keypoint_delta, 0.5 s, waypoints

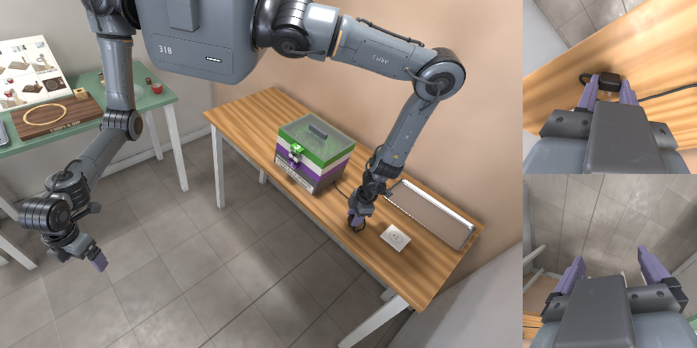R -417 717 332, 0 100 0, -96 0 28, 94. L 412 839 587, 0 100 0, -3 0 100, 39. Base. Camera 876, 5 73 69, 100 -7 0

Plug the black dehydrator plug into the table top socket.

R500500500 L501501500498500537502500462 B500500500
